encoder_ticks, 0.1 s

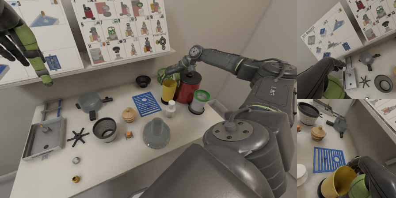R joints 49 88 -56 83 118 -56 -51, 434 -514 151, 0 0 -100, 82 58 0, 79, tips 15 1 125, 21 95 126, 4 95 125, -12 91 122, -28 91 109. L joints 127 14 -84 95 91 -96 81, 426 -24 454, 0 0 -100, -100 0 0, 96, tips 15 12 123, 21 -106 124, 4 -106 125, -13 -107 122, -28 -104 102. Torso joints 415. Base. Head -40 46. Camera 84 -55 605, 53 -45 -72, -64 -77 0
2608,3050,1409,2990,3389,1406,1465,79,15,1,125,21,95,126,4,95,125,-12,91,122,-28,91,109,3498,2210,1095,3127,3084,953,2968,96,15,12,123,21,-106,124,4,-106,125,-13,-107,122,-28,-104,102,415,0,0,2048,1593,2568

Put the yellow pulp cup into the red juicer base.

2602,3048,1405,2983,3396,1413,1453,64,15,10,126,21,91,127,4,90,125,-12,91,122,-28,93,108,3498,2210,1095,3127,3084,953,2968,96,15,12,123,21,-106,124,4,-106,125,-13,-107,122,-28,-104,102,415,0,0,2048,1593,2568
